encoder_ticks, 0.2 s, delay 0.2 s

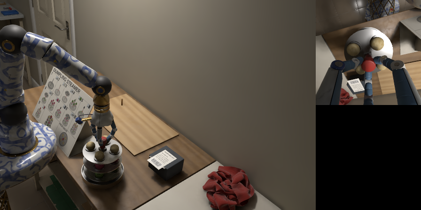R joints 86 10 44 118 -9 55 -83, 316 -262 1058, 0 0 -100, 70 72 0, 29, tips 0 -22 146, 20 11 146, -21 12 146. Torso joints 577. Base. Camera -189 -1107 1861, 58 62 -53, 76 -64 9
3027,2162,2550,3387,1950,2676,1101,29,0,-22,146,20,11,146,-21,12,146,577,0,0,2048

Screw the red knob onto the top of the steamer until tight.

2939,2151,2458,3387,1970,2675,1643,14,0,-14,143,9,4,141,-10,5,141,577,0,0,2048
